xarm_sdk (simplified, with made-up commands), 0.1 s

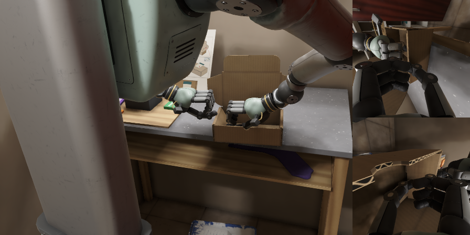R 519 26 30, -20 79 -58, -26 53 81, 0, tips 0 1 144, 23 11 109, 0 11 108, -23 11 108. L 505 83 66, 33 -79 -51, -7 52 -85, 0, tips 0 -8 139, 23 -11 108, 0 -11 109, -23 -11 108. Base. Camera -403 -446 594, 71 54 -45, 56 -82 -9
right.set_servo_cartesian([518.7, 25.6, 29.7, 126.0, 5.8, -161.7])
right.set_gripper_position(0)
right.move_thumb(0.0, 0.9, 144.2)
right.move_index(23.0, 10.8, 108.6)
right.move_middle(0.0, 10.7, 108.5)
right.move_ring(-23.0, 11.3, 108.4)
left.set_servo_cartesian([504.7, 83.1, 66.1, -120.9, 6.6, -161.5])
left.set_gripper_position(0)
left.move_thumb(0.0, -7.5, 139.4)
left.move_index(23.0, -10.7, 108.0)
left.move_middle(0.0, -10.9, 108.7)
left.move_ring(-23.0, -11.3, 108.4)
base.move(0.0, 0.0, 0.0)

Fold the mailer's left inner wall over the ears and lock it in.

right.set_servo_cartesian([517.4, 32.7, 27.6, 125.6, 5.8, -161.7])
right.move_thumb(0.0, -3.9, 146.8)
right.move_middle(0.0, 10.6, 108.6)
right.move_ring(-23.0, 10.9, 108.7)
left.set_servo_cartesian([501.5, 83.5, 56.0, -121.9, 6.0, -161.5])
left.set_gripper_position(43)
left.move_thumb(0.0, 13.7, 150.0)
left.move_index(23.0, -10.5, 108.3)
left.move_middle(0.0, -11.8, 108.6)
left.move_ring(-23.0, -10.7, 108.7)
base.move(-0.1, -0.2, 0.0)
